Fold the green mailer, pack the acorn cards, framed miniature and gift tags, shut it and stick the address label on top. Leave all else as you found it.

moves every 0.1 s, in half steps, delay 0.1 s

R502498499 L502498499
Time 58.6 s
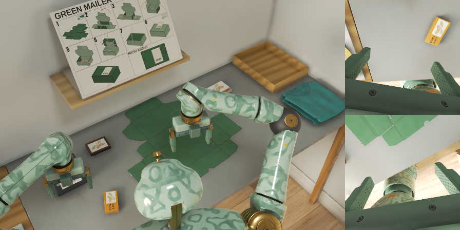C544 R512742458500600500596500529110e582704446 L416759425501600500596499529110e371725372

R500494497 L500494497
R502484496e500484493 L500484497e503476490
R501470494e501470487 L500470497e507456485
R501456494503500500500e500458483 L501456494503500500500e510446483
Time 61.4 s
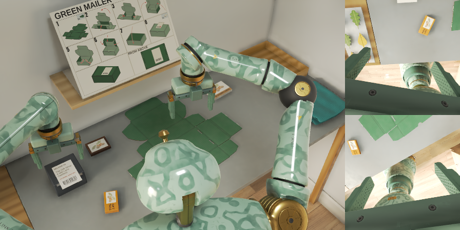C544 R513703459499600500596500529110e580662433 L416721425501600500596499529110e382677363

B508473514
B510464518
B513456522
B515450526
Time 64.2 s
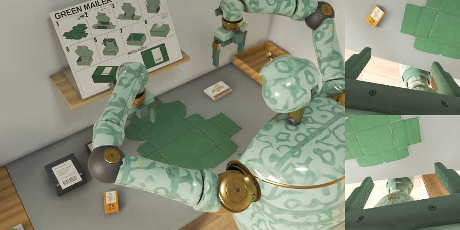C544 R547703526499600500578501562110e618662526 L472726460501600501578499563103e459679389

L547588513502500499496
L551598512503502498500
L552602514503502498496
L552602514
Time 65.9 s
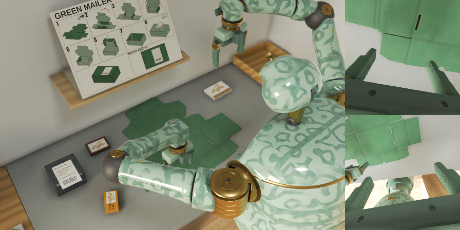C544 R547703526499600500578501562110e618662526 L503788469505600504578493562091e459711412

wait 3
R498502497498502501500
R494504492497504502500
R492508489494506505500e500504503
R487512482489510505500e500504503
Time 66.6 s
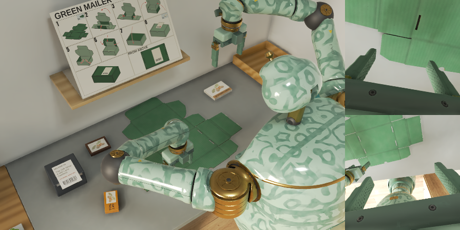C544 R545704525498600497580504560110e618663527 L503788469505600504578493562091e459711412

R483516477486514508500e499508506
R477518472482518509500e498510507
R472520466478520511500e500512507
R469520458473526510500e499514508
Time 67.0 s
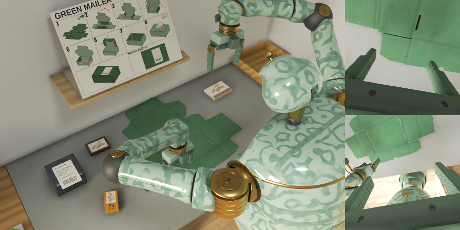C544 R541708519490598485586516549110e617664528 L503788469505600504578493562091e459711412

R466520450467532509500e498520511
R463516446463536510500e499522513
R459510441457540509500e501520512
R455504439449548505500e498520511
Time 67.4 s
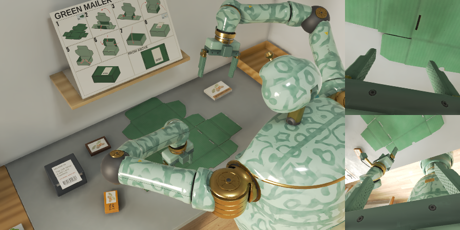C544 R533712508478591464593530519110e617668530 L503788469505600504578493562091e459711412

R451498437441554501500e499524513
R449492438435558496500e502526513
R447484445429564490500e501530514
R444476454421568484500e503532515
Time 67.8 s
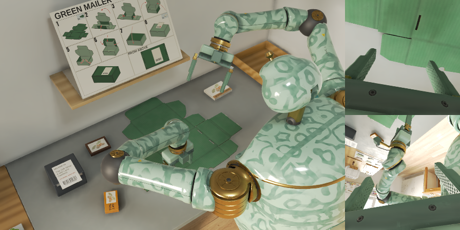C544 R522711496460570441591524466110e616673533 L503788469505600504578493562091e459711412

R442470465415570478500e503534515
R440470479407572471500e502532513
R440472497400574464500
R440480517396574460500
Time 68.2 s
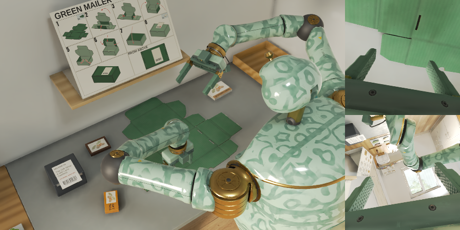C544 R509705491436537433560469426110e616680535 L503788469505600504578493562091e459711412

R443492534392574455500
R448508551389572450500
R454528563387572447500
R466550572385574445500
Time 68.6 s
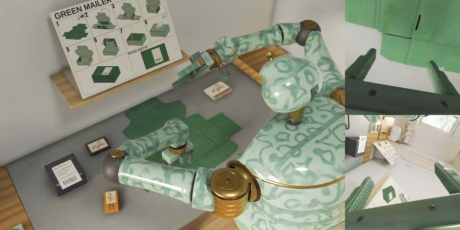C544 R498707501413517453502407463110e616687537 L503788469505600504578493562091e459711412

R480570574388574446500
R494592574388574446500
R511610569393574445500e506538508
R528624559398574446500e504528505
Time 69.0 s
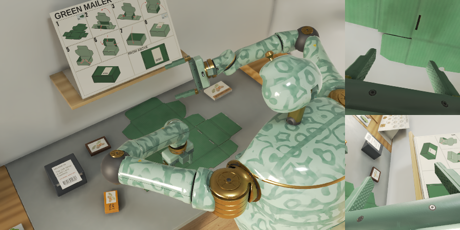C544 R496725516405529486468419549110e617694539 L503788469505600504578493562091e459711412

R545628544407574447500e505526504
R558628529414574447500
R573630516421572446500
R582622504429570448500
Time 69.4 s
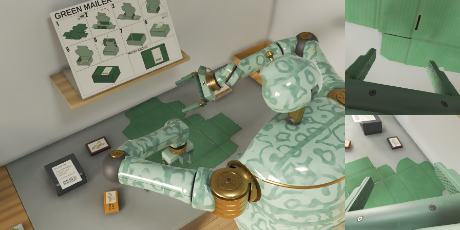C544 R508753523421561505490479597110e619700540 L503788469505600504578493562091e459711412

R588612492441568449500e501524502
R594600483449564451500e504524502
R597586476456558453500e503522500
R593570474464552454500e503516500
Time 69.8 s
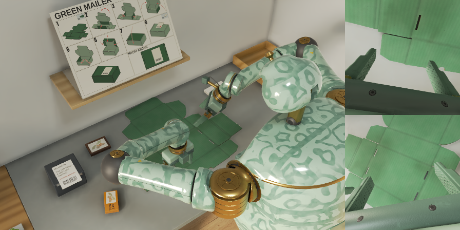C544 R530776519454589506540515590110e620705540 L503788469505600504578493562091e459711412

R588558471470546455500e500516500
R580546471476540461500e500514500
R573536474482534466500e503512500
R564528476486530471500e503508500
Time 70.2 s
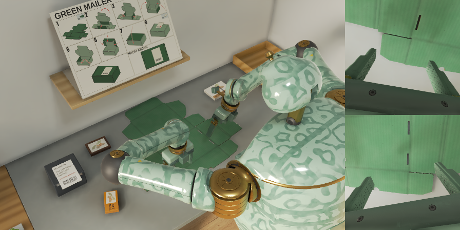C544 R545785514478598500566515574110e621709540 L503788469505600504578493562091e459711412

R552520479489524475500e500508500
R540512483493516480500e500506500
R529508489494512485500e499506498
R517504493497508490500e497502500
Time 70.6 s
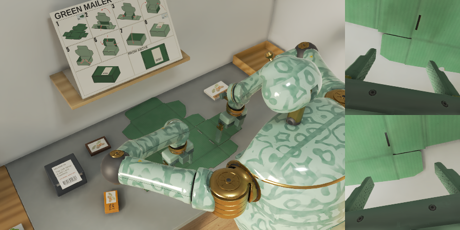C544 R554788511493600496577508563110e621710540 L503788469505600504578493562091e459711412

R508500497
hold
R500498500
hold
R500500500500500500481
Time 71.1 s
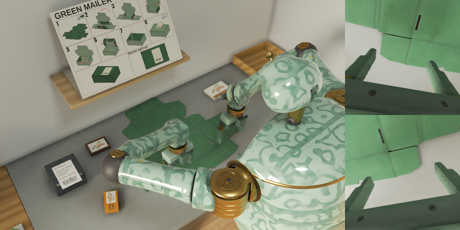C544 R555788510495600496578507562110e621710540 L503788469505600504578493562091e459711412

R497518500 L497516492
R493544498500500500484 L492540486
R493560498 L492556486
R497562500502500499500 L497558492498502501500
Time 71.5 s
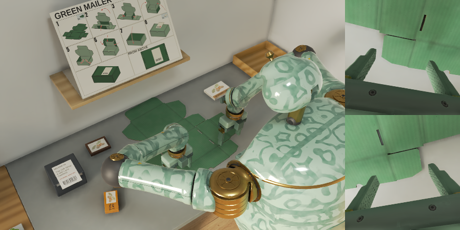C544 R554798510495600496578506562090e619715540 L502797467505600504578494562091e459716410

R500554500 L502550496
R501542502 L502540499
R500524500 L500524500
hold
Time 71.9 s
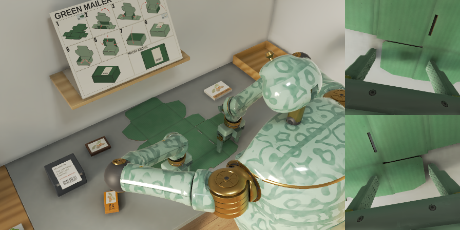C544 R554805510496600497578505562090e617721538 L502803467504600503579495562091e460721412

L502506499
hold
hold
R500508497
R499512498
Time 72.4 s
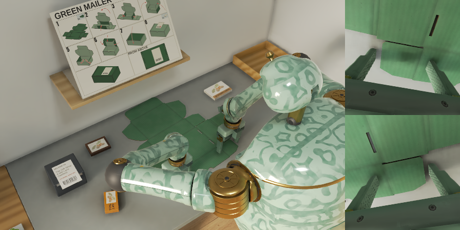C544 R554805510496600497578505562090e617721538 L502804467503600503579496561091e460721412

hold
hold
R490508490 L512504509
R481502481 L520500517502498499500
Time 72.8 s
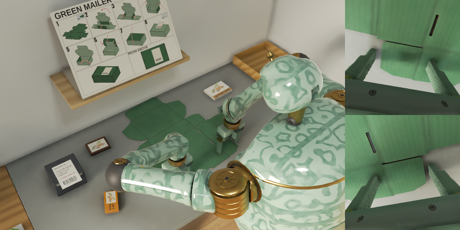C544 R554805510498600498578503562090e615721538 L502804467503600503579496561092e461721413

R481494481498500501500 L520492517500498500500
R487486489502500499500 L509484508498500504500
R487476489504500495500 L512478509493500508497
R488474487505500494500 L517474510493500510500
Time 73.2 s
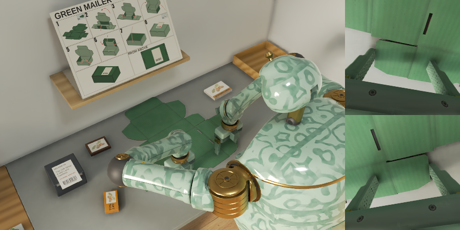C544 R552804509501600501579499562092e610719538 L503802469500600500578501562094e462718418

R485470486 L519470513
R485470486496500505500 L518470511504502495500
R498484497489500513500 L503486500511502485500
R515506511484500519500 L485508486516500478500
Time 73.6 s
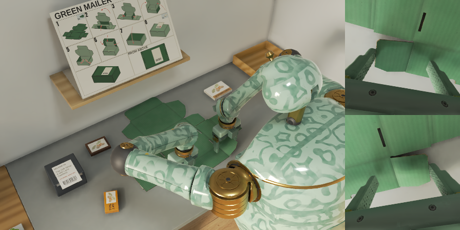C544 R551798508504600503578495562091e609715538 L505796470496600497578505562092e463715420

R521524515484500522500 L480526483516500478500
R515530511485500521500 L486530488514500482500
R508522504 L495522494509500488500
R502508503496500505500
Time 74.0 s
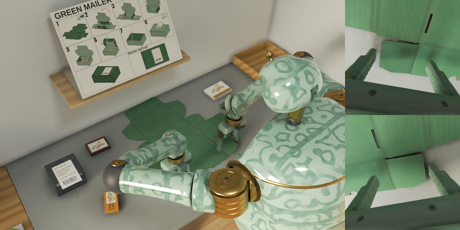C544 R555803510490599492578512561090e622721539 L502801467510599507578488562090e459721407

L499500498
hold
hold
hold
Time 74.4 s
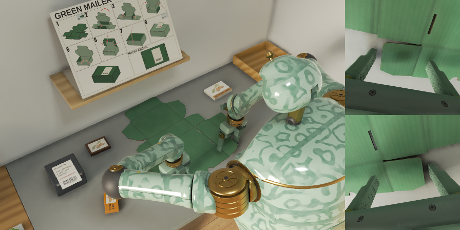C544 R555804510489599492578514561090e623722539 L502802467511599508578487562090e459721406

R500500497 L503500500
hold
R500498497
hold
hold
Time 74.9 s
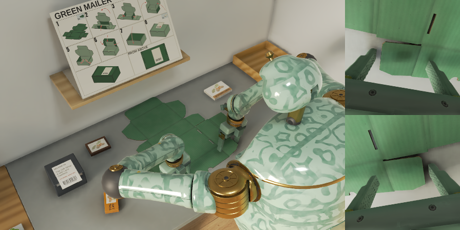C544 R554803510489599492578514561090e623722539 L502802467511599508578487562090e459721407

hold
R491496494496500505500 L508496507504500495500
R482492489493500510500 L514490512508500491500
R482482489489500513500 L514482512511500487500
R486472488488500514500 L514474509512500486500
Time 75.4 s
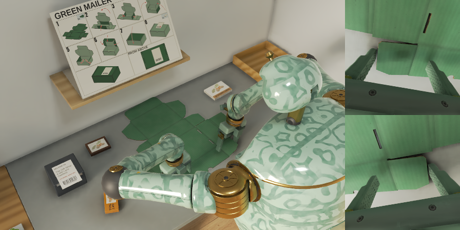C544 R552803509485598488577519561091e624722539 L503801469514598512577481561091e458722405

R484462485487500517500 L519464513513500483500
R481458481486500518484 L523460515514502482484
R481460484486500518500 L521462515514502482500
R486464488487500517484 L514466509513500483469
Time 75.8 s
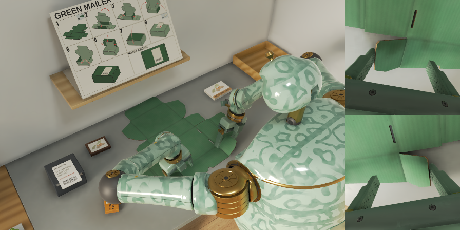C544 R549794506474594479574534558076e629721539 L506792471526594521574467558077e457720400

R486470488491500512500 L515468511508500487500
R482476486495500506485 L521476515506500491485
R477488482495500506500 L524488519505500494500
R475500479494500509488 L526502518505500494488
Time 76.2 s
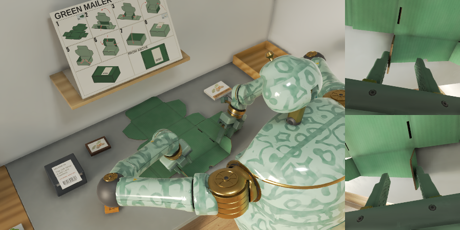C544 R546789504468591475572540557045e629720539 L510788474532591525572459556045e457720400

R476510478491500512500 L526510518507500490500
R477516482491500512493 L525518517511500487493
R478526484 L523526518505500494500
R480534483502500499500 L521534515500500503500
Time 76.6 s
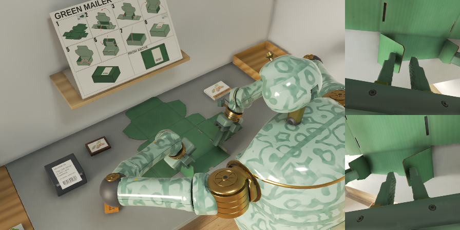C544 R540793499462587470568549554026e627725538 L515791478538587530569451554026e459725402

R484540485507500492500 L519538513494500509500
R487538489507502490500 L514538509493500510500
R491532492505502494500 L509532506
R495522494503500498500 L507524502
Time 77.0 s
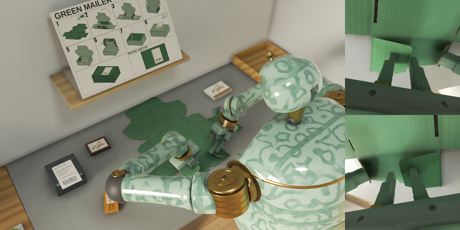C544 R537800497466590473571543556026e620729537 L518798481534590526571457556026e461728409

R498512497
L502506499
hold
hold
hold
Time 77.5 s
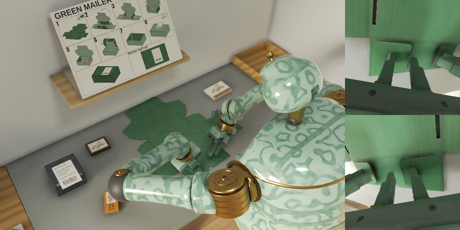C544 R537802497467591474571542556026e619729536 L519800481533591526572458556026e462729409

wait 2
R510472507496500505500 L498472497502500496500
R522440516493500508516 L490436490504498492518
R535410524498500501500 L477406482502498499500
R538404534507498492528 L462402478494500509525
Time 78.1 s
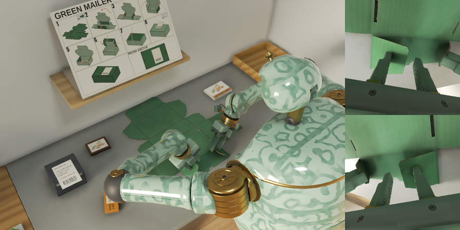C544 R541791500465590473571545555042e626723539 L516789479534590528570456556044e459723405

R526428570516498481500 L425428496483500520500
R505464605522500472510 L394466521477500527510
R478492625520500473500 L383494551479502525500
R458508625515500479509 L388510570484502519509
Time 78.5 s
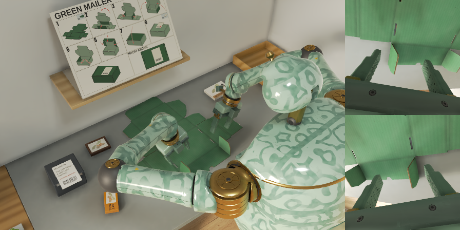C544 R542781519479597484576526560076e623712540 L497779482520597516576474560076e458712409

R445522617511500485500 L399524579488500514500
R437532611511500487505 L410534583489500513506
R437548596510500490500 L424550578492500513500
R444562579510500490500 L438560571494500512500
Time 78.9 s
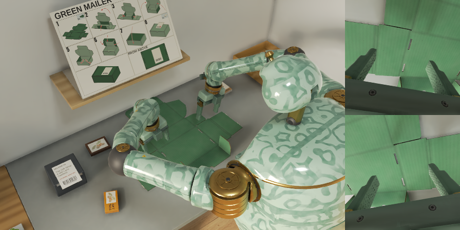C544 R530788542489599490578514561090e605716537 L478787499512599508578486561091e465716425

R459570552510500490500 L459568550494500512500
R474570532511500492500 L477570529494500512500
R486564515e457530472 L489564513494500509500
R496548505 L496548505
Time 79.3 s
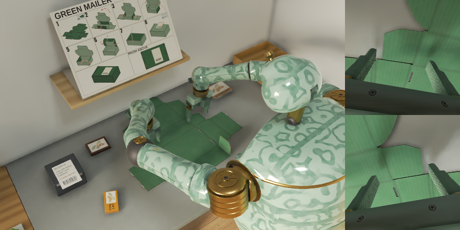C544 R524803550496600495578506562090e591724529 L472801507505600503578494562091e476725437

R498526501503500500500 L500526500
R500510500
L500508500
hold
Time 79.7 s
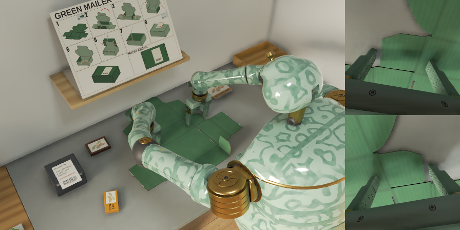C544 R524805550496600497578505562089e590725528 L472803507504600503579495562090e477726438

hold
R487506492 L510504510502498499500
R475502486 L519502519
R475494486500498500500 L517494517498498501500
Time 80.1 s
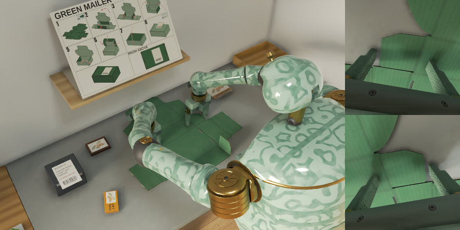C544 R522805549498600498578503562091e587726527 L473803509503600503578496563092e478726439

R486486491504498495500 L512486509496500505500
R486478488507500492500 L513478508494500509500e513478521
R485474486507500492500 L515472511493502510500e518476524
R483472483 L519470513e512480516
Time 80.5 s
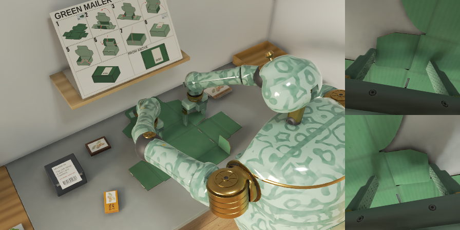C544 R521801549504600503578495562091e583723525 L473800509496600497578505563093e481723442

R483472483498498504500 L519472513502502496500
R496486495491498514500 L504486502511500487500
R514508509485498521500 L488508487516500481500
R519526516483500520500 L481528481516500478500
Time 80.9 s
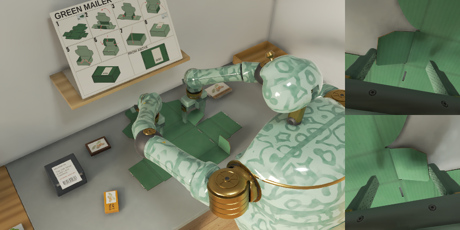C544 R522799549498600499578503563090e588722528 L473797509502600502578498563091e477722439

R514528512484500519500 L485532486516500481500
R508522504 L492522493
L498508497504500495500
hold
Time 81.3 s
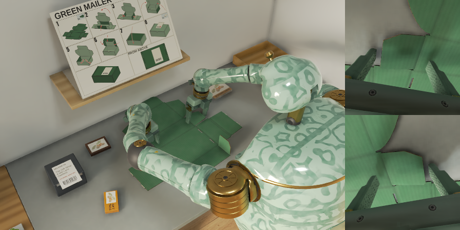C544 R523804551490599491577513562090e593726530 L471802508511599509577486562091e474726434

R500498500 L499498498500500500500
L500498500
R499498498500500503500 L503498500
R494496492496500505500 L509496506504500495500
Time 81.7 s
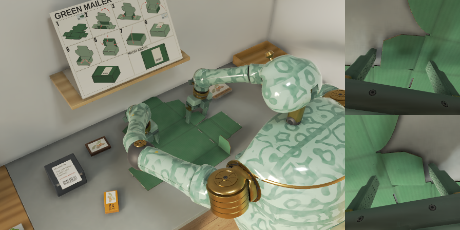C544 R523803551489599491577514562090e593726530 L471802507511599509577486562091e474726434

R488490487492502509500 L517490513508502491500
R488482487489502513500 L518482511511502487500
R489472488489500515500 L514474509509500486500
R484464485487498517500 L519466513513500483500
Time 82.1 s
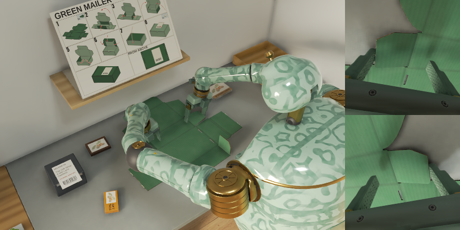C544 R522800549482597486576523560091e596726531 L473798509518597514576477561092e473726432

R480458483487500517485 L523460515514500482484
R481460481487500517500 L523462515514500482500
R486464488486500515484 L517466513513500483484
R486468488491500512500 L515470511509500488500
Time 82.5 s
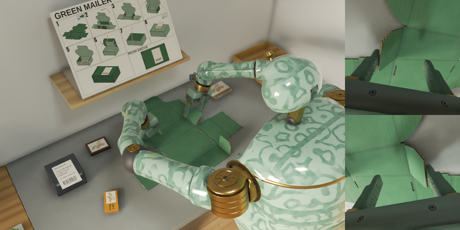C544 R518792546471593477573537558060e599725533 L477790512529593523572463558060e470725429

R483476483495500506485 L519476513505500494485
R479488481495500506500 L525488517504500495500
R476500481493500508488 L526500518507500492488
R476510481491500512500 L526510518509500488500
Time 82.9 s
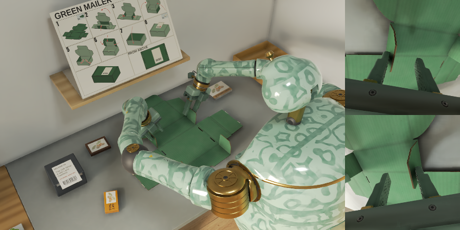C544 R514790543466590473571543556034e598725532 L482788516534590527571457556034e471725430

R477516479491500512492 L523518518509500488492
R479526481 L523526518
R480534483503500498500e472508486 L523534515500500503500
R482538486507500492500 L518538511494500509500e524504529
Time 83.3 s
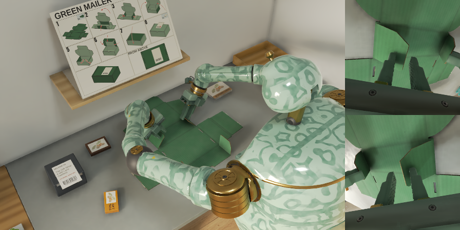C544 R509795539463588470569548555026e595729530 L486793519537588530569452555026e474729433

R487538489508500491500 L514538509493500510500e527502530
R491532492505500494500 L509530506495500506500
R496522495 L507522502
R499512498 L503512500
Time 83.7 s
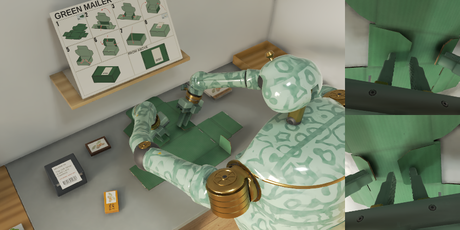C544 R507802537467591474571542557025e589730526 L488799521533591527571457557025e479730437

hold
hold
hold
L503506500500500500500
hold
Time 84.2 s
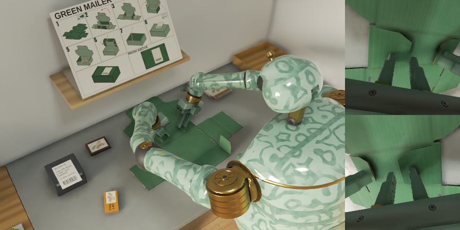C544 R507802537467591474571542557025e589731526 L488799521533591527571458557025e479730437

hold
R510472507496500505500 L496474495504500495500
R522438513495500506517 L490440490506500491519
R535406524498500501500 L474406482502500499500
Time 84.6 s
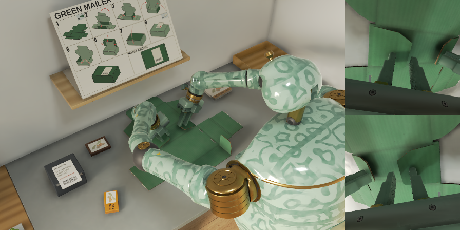C544 R509796539465589472570545556033e594728529 L487794520535589528570455556043e475728434

R545398524507500492540 L465398466493502510538
R579428519515500479538 L462428428484500522500
R616472509522500469527e576440536 L465472392477500529525e448442436
R633512502524500468500 L467512373477500529500e454460430
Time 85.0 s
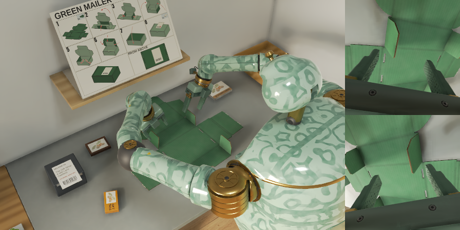C544 R528782543479596484576527560099e607716537 L480781503520597517576474560099e465716424

R632538500522500472500 L468536372477500527500
R618556503516500478500 L472554387481500519500
R606566506511500482500 L471564400485500516500
R579568506508500487500 L476568423490500510500
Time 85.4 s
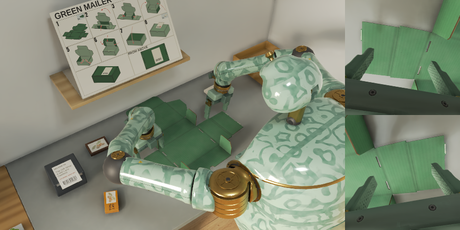C544 R549792543492599494578510562099e622715540 L474790483507600507578490562099e459715411

R552566504504500492500 L484566447495502506500
R528558502502500496500 L492558472497502502500
R511546502 L497544490
R503526500 L500526497498500501500
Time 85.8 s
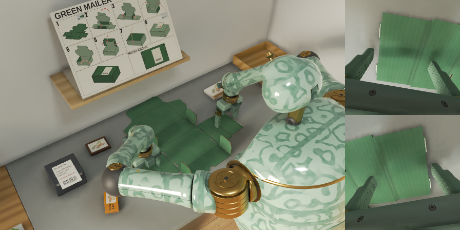C544 R556805544495600496578506562099e625721539 L472803476505600504578494562099e459721407

hold
hold
hold
R490506490 L513502508
